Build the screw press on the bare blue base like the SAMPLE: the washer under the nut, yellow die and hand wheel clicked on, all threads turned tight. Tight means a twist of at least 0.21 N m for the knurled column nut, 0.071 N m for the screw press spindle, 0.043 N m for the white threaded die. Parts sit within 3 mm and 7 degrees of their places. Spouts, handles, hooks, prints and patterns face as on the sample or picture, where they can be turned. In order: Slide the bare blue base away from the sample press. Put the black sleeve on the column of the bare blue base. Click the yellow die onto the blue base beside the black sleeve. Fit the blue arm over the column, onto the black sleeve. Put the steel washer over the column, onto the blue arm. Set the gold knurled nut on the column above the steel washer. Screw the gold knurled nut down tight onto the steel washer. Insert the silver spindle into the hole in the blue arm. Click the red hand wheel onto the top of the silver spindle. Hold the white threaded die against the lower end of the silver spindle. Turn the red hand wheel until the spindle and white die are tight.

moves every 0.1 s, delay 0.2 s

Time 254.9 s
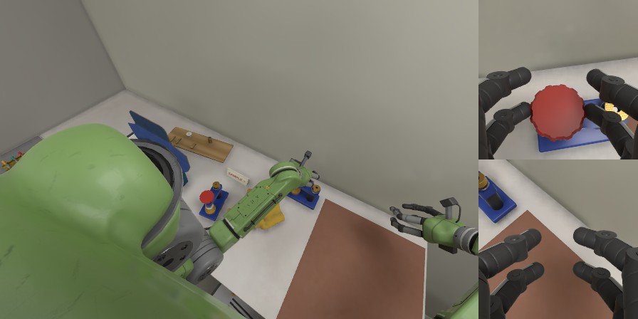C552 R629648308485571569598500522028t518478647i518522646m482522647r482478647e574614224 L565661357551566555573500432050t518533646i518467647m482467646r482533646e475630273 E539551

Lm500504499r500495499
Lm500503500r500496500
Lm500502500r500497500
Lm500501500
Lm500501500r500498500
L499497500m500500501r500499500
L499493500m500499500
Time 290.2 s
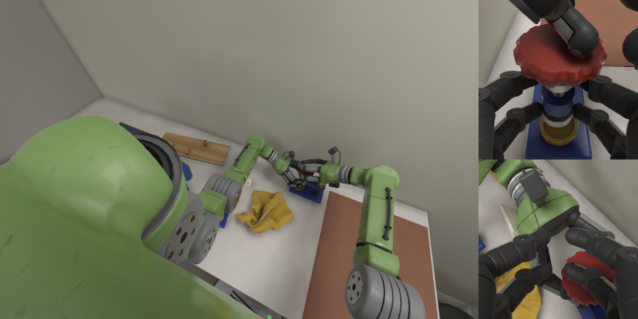C553 R563657354441558556578525557012t518486646i518514647m482511645r482486646e568614250 L569679353582541460456500410027t518522646i518478647m482478647r482521647e488630310 E539553

R516503501m500509504
R516503493m500511504
R513503487m500512504 Lm500512496
R507504482m500512504
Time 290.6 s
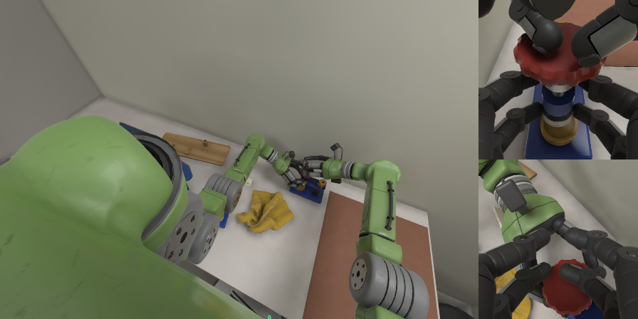C553 R568657356440558556578525557013t518486646i518514647m482509645r482486646e571612252 L569679353582541460456500410027t518522646i518478647m482479646r482522647e489630310 E539553

R501505480m500511504 L499498498t500498500i500502500m500506498r500494498
R494505482m500511503 Lt500497499i500506498m500507498r500493498
R489506486m500510503 Lt500491497i500514495m500514495r500486495
R485507492 Lt500486495i500521492m500522492r500478492
